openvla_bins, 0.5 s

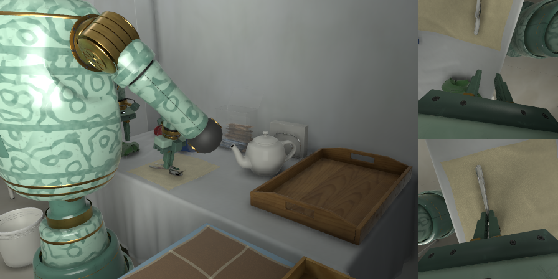R -150 90 1214, -15 87 47, 69 -25 68, 5. L -329 -1 1278, 5 95 32, -68 26 -68, 30. Base. Camera 495, -5 -95 -31

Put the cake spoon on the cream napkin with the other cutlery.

128 130 129 128 128 128 57 128 128 128 128 128 128 70 128 128 128
